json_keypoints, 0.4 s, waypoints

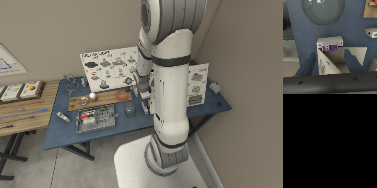R 394 -32 127, -1 -7 -100, 100 -2 -1, 62. Base. Head -19 53. Camera -5 126 758, 57 -20 -80, -33 -94 0
{"arm": {"points": [394.5, -23.3, 246.7, 352.5, -31.5, 127.3, 434.6, -32.8, 126.8]}, "base": [0.0, 0.0, 0.000], "head": [-0.335, 0.922]}

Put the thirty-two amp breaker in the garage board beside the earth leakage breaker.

{"arm": {"points": [393.8, -24.0, 189.8, 352.3, -33.3, 70.3, 434.5, -34.3, 70.1]}}
